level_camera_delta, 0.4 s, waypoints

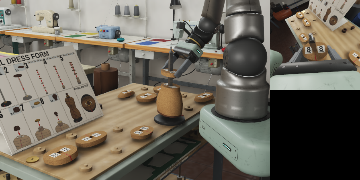R 129 295 1273, -64 71 -30, -41 2 91, 84. Base. Camera 492, 0 27 96, 100 1 0

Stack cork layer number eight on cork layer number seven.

R500537500500500500492 B500500500
